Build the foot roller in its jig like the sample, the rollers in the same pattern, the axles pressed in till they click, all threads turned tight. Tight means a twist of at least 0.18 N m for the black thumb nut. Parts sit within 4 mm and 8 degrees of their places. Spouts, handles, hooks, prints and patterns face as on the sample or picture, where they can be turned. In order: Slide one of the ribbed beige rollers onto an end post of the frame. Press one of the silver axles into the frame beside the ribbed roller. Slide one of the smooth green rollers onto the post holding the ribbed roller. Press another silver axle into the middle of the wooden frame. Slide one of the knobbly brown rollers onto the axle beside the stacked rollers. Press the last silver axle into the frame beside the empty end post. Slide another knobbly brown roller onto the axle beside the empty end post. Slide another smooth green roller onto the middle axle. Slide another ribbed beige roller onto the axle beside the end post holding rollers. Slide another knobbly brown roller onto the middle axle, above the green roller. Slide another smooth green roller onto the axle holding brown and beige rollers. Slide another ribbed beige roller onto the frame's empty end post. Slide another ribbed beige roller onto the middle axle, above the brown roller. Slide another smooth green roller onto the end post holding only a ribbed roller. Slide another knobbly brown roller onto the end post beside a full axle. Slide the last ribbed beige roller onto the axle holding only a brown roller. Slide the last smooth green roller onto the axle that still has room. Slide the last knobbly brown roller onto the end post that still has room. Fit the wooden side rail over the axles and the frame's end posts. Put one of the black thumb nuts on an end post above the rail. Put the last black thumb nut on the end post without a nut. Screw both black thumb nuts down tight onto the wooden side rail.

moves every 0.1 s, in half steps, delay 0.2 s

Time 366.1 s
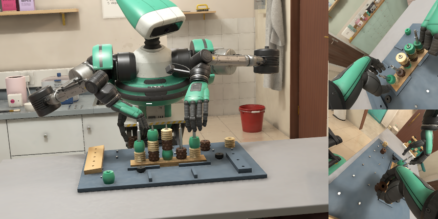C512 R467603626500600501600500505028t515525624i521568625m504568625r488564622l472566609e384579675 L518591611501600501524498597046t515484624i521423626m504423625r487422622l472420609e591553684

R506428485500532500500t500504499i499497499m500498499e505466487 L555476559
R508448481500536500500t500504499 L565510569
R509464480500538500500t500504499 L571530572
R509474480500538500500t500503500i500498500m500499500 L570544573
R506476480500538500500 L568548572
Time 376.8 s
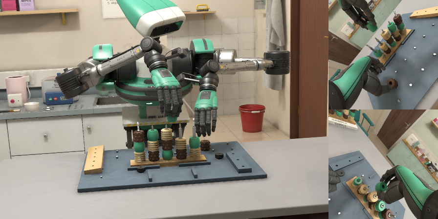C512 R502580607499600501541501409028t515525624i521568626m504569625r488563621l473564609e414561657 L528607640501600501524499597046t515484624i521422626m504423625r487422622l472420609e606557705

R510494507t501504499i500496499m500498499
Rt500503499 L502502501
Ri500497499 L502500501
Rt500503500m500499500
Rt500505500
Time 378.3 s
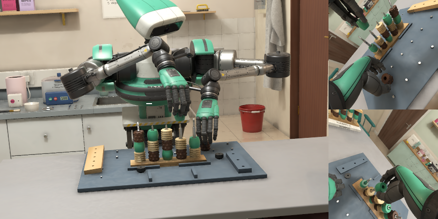C512 R507582610500600501541501409029t515523625i521567626m504568625r488562621l473564609e419561656 L528614642501600502525498597046t515484624i521422626m504423625r487422622l472420609e607560708

R502540501 L500504500
R501542503
R499534502m500500499
R500522500
R500510500
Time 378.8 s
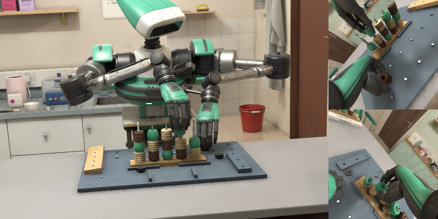C512 R507594610500600501541501409029t515523625i521567625m504568625r488562621l473564609e417567657 L529616642501600502525498597046t515484624i521422626m504423625r487422622l472420609e607561708

Rm500500501
R500500500
hold
Ri500499500 Lt500496500i500504499m500502500r500503500l500504500
Rt500501500 Lt500494500i500507499m500505500r500505500l500506500
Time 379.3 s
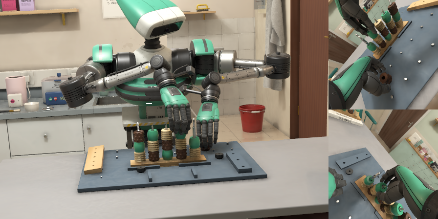C512 R507596610500600501541501409030t515523625i521567625m504568626r488562621l473564609e417568657 L529616642501600502524498597046t515484624i521422626m504423625r487422622l472420609e607561708

R500500500t500499500i500501500m500501500r500501500l500501500 L499500502t500494500i500506500r500505500l500506500
Rt500499500m500502500r500502500l500502500 Lt500495500i500504500m500505500r500505500l500505500
Rt500498500i500502500m500503500r500503500l500503500 L500500500t500499500i500501500m500501500r500504500
Rt500497500i500503500m500503500r500503500l500503500 Lt501495499i500502500m500501500r500503500
R499498502t500495500i500507500m500505500r500507500l500507500 L500498500t500498500m500502500
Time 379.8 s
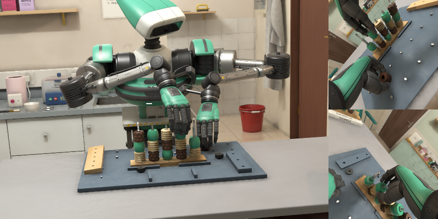C512 R507596610500600501541501409032t515521625i521568626m504570626r488563621l473566609e417568657 L528616642501600502525498597033t515477624i521430625m504429625r487429622l472428609e607561708

R492490502500496500500t500491500i500511500m500510500r500514500l500516500 L500488500t500496500m500501500r500504500l500504500
R482480504500492500500t500488500i500515500m500514500r500515501l500520500 L498472499t501491498i500505499m500502499
R464470508499484497500t500487500i500515500m500515500r500517501e460488508 L496452491t501486496i499507498m500503499
R447466510499476497500r500513500l501506499 L492436480t501488497
R431466511499468497500t500495499l500504499 L485422465t501488497i499509498m500505499r500502500l500502500
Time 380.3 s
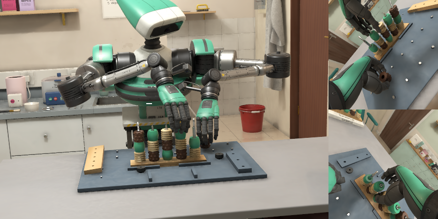C512 R504593611500600501545501411058t515510625i521583626m504584626r488580622l472587610e415568657 L528612641501600501525498597029t515474624i521430625m504429625r487434622l472432609e607560708

R424472512501462498500 L481414454t501490498i500508498e476468456
R421476512501462498500 L478412443t501491498e470462450
R420480514499462497500 L477416438i500505499
R420484514500462496500 L474424434t500492498i500504499
R421488512502460496500 L473436431t500493498
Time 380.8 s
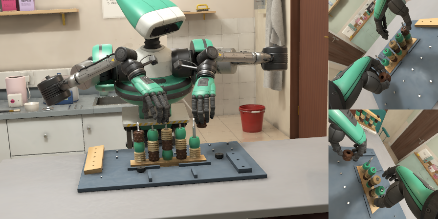C512 R485585613502600500571498430072t515503624i521590626m504591626r488590622l472592608e396567664 L524590629501600502525498597027t515473624i521433625m503430625r487436622l472434609e602553698

R421494512501460498500 L477454433498500499500t500494499i500503500m501504499
R421502512501462498500 L481474442
R421518512501462498500 L487490461t500492498i500504499
R421536512501462498500 L492500477
R421556512501462498500 L497502489t500493498r500501500
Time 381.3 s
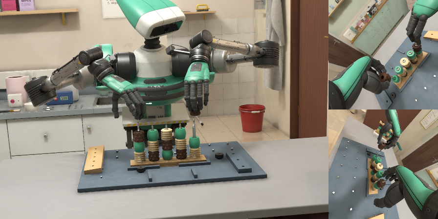C512 R463584617505600501591496460073t515503624i521590626m504591626r488590622l472592608e382569675 L518577612501600502525498597027t515473624i521433625m504430625r487436622l472434609e591547685

R424570512499462497500e470514539 Lt500496500i499502500
R426578511499464497500e475512534
R431578511501466498500 Lt500495499
R443570508501472498500 Lt500495499m500502500
R459558505500480500500 Lt500496499i500501500
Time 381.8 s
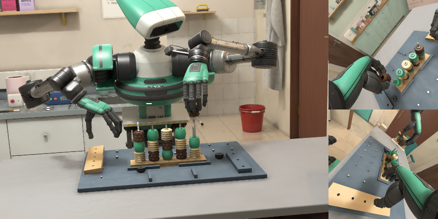C512 R442602620508600503599492493073t515503624i521590626m504591626r488590622l472592608e373573685 L517578610501600501525498597028t515474624i521433625m504431625r488437622l472434609e589547683

R478540504500488500500
R492524502500494500500 Lt500497499
R499510502 Lt500498499
R500504500 Lt500498500i500501500
Lt500498500
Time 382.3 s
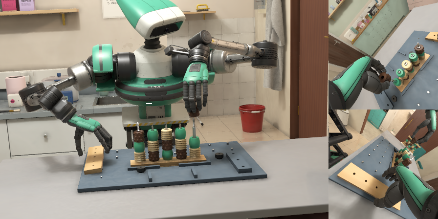C512 R434614621508600504599491507073t515503624i521590626m504591626r488590622l472592608e371577688 L517578610501600501525499597028t515474624i521432626m504430626r488437622l472434609e589547683

Lt500498500i500500499
hold
Lt500498500
hold
Lt500495499i500502500
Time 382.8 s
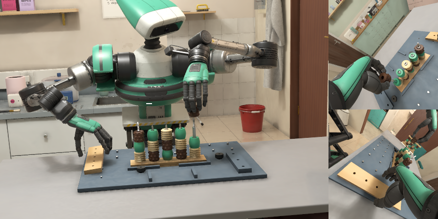C512 R434614621508600504599492507073t515503624i521590626m504591626r488590622l472592608e372577688 L517578610501600501525498597029t515475624i521432625m504430626r488437622l472434609e589547683

L500500500t500496499
R502504501 L499506502t500497499i500501500l500501500
R502512501 L498514504
R502520501 L498526504t500498500e502504501
R500524500 L499536502t500497500e504508502
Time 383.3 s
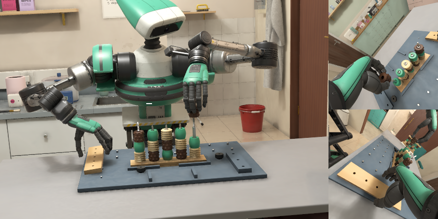C512 R435615621508600504599492507073t515503624i521590626m504591626r488590622l472592608e372577688 L517579610501600501525499597028t515475624i521433625m504430626r488437622l472435609e589548683

R500520500 L499538502t500496499i500501500e505512503
R500512500 L502538501t500496499
L502540501t500497499
L499542502t500498500
L499534502
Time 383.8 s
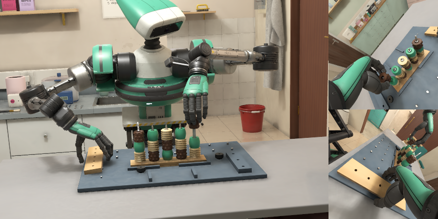C512 R435620621508600505599492507073t515503624i521590626m504591626r488590622l472592608e372578689 L517588610501600501525498597028t515475624i521432625m504430626r488437622l472435609e590550684

L500522500
L500510500
hold
Li500500501
hold
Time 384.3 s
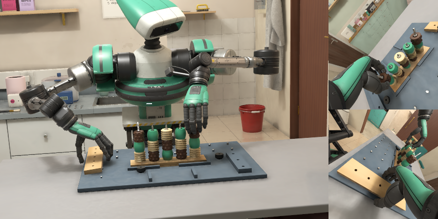C512 R435620621508600504599492507073t515503624i521590626m504591626r488590622l472592608e372579689 L517595610501600501525498597029t515475625i521433625m504431626r488437622l472435609e590554684

Rt500505501i500498500m500498500r500497500l500495501 Lt500499500i500500499m500501500
Rt500510501i500493500m500492500r500492500l500489501 L500500500i500500499
R500502500t500513500i500489500m500488500r500488500l500488501 Lt500501500m500499500r500499500l500499500
Ri500489500m500489500r500490500l500495500 Lt500501500i500499500r500498500l500498500
Rt500499500i500500499m500500499r500496500 Lt500502500i500498500m500498500r500497500l500497500
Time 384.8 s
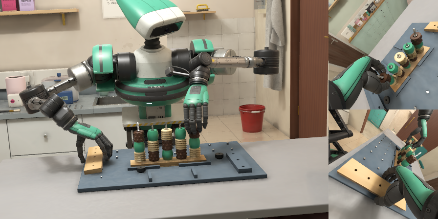C512 R435620621508600504599492507061t515510625i521585626m504585626r488585622l472583609e372578689 L517595610501600501525498597029t515476625i521432625m504430626r488437622l472435609e590554684

Rt500504499i500501499m500502499 Lt500503500i500497500m500497500r500497500l500497500
Rt501512499i500497500m500500499r500499500 L499500502t500506500i500494501m500494500r500492500l500492500
Rt501515498i500494500m500497499r500498500 Lm500496500r500490500l500490500
Rt501517497i500490499m500494499 L500498500i500496500r500492500l500492500
Ri500489499m500493500l500495500 L500486500
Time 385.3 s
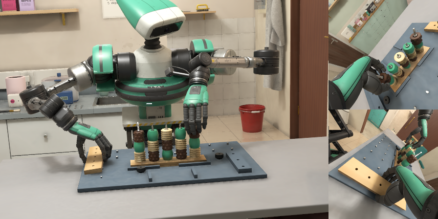C512 R435620621508600504599492507051t515515624i521581625m504581625r488580622l472581609e372579689 L517595610501600501525498597040t515481625i521427626m504425626r487430622l472428609e590554684

Rm500493500 L500474500
Rr500497499 L500470500
Rt500517498i499491499r500497499 L499474502
L501484503
hold
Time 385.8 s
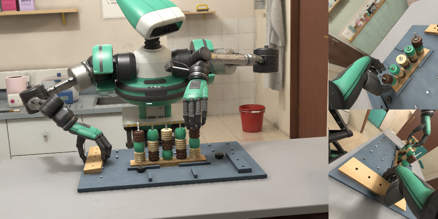C512 R435620621508600504599492507049t516515624i521579625m504579625r488579622l472576609e372579689 L517590610501600501525499597043t515482625i521424625m504424626r487424622l472422609e590552684

L500498500
hold
R501498503 L500498500t500499499
R502488501 L502490501
R504478500499502502500 L507482504
R512462499499508502500 L520476506500502500500e511486513
R519450499500514500500 L533476511500504500500
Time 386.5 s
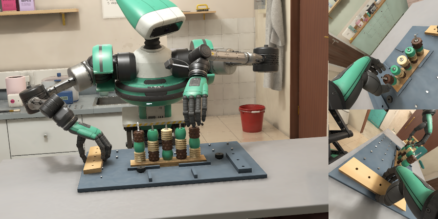C512 R435619621508600504599492507049t516515625i521579625m504579625r487579621l472576609e372578689 L517588610501600501525498597042t515482624i521424625m504424626r487424622l472422609e590552684

R530444495500522500500 L546492515500506500500
R540444492501530503500 L555514516500508500500
R546444490501534503500 L552546514502508501500
R548444491502536501500e505482487 L544572512
R546446490502538501500t499517497i500491499r500498500e506480485 L534588509500504500500
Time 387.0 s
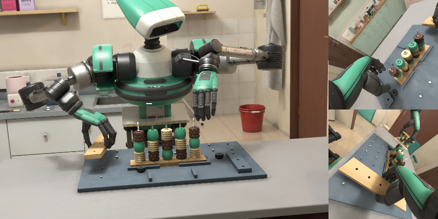C512 R441607620507600503599493490049t515515625i521579625m504579625r487579621l472576609e372575688 L527586613501600501529499596042t515481624i521424625m504424626r487424622l472422609e596551691

R546448490501538503500 L528590508500504500500
R548448491499536502500 L520580506
R548448491499536502500 L514566503
R546454490502538501500 L510544503
R546460490502538501500 L505526503500502500500
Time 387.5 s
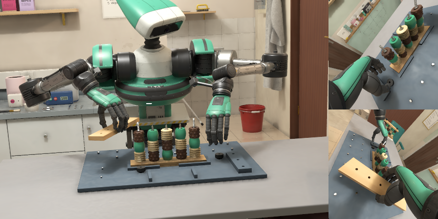C512 R454592617505600502590496457049t515515624i521579625m504579625r487579622l472576609e374571682 L536608616501600502532498595042t515481624i521424625m504424626r487424622l472422609e602559698

R548468491501536503500 L502510501
R548478491501536503500
R549486490500538500500 L500500500
R546490490500538500500
R546492490501536503500
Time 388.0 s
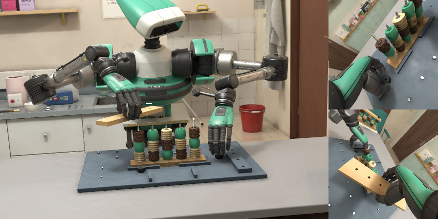C512 R467583614503600501570499429049t515515624i521579625m504579625r487579622l472576609e382567673 L537615616501600502533498594042t515481624i521424625m504424626r487424622l472422609e603562700

R546494490501536503500e547482466
R548494491501536503500e552480466
R548494491501536503500e555482468 Le502492501
R547496489501536503500
R546496490501536503500
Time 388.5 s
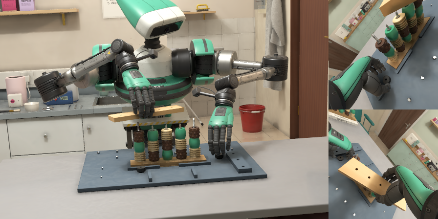C512 R480581611502600501542500409049t515515624i521579625m504579625r487579622l472576609e395563664 L537615616501600502533498594042t515481624i521424625m504424626r487424622l472422609e603562699

R542498493500532500500
R535498494500526500500
R522500496500518500500
R513500498499510502500
hold
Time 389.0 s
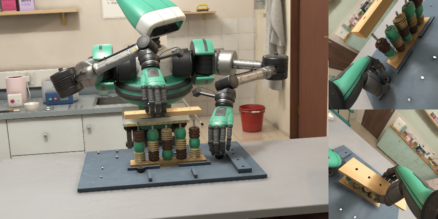C512 R491580609500600502512502401049t515515624i521579625m504579625r487579622l472576609e411560658 L537615616501600502533498594042t515481624i521424625m504424626r487424622l472422609e603561699

R502498501500502500500
hold
R500498500
hold
hold
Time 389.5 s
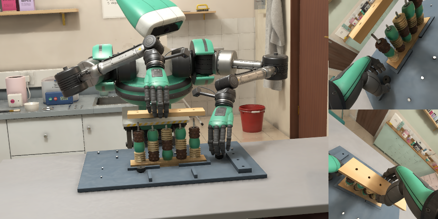C512 R493581609500600502506502400049t515515624i521579625m504579625r487579622l472576609e414559657 L537615616501600502533498594042t515481624i521424625m504424626r487424622l472422609e603561699

hold
R499502502500498500500 L502504501
R499506502 L504508502
R499510502499498497500 L503516504
R499512502497496496500 L501518503
R498510504499496497500 L500516500
R499508502 L500510500
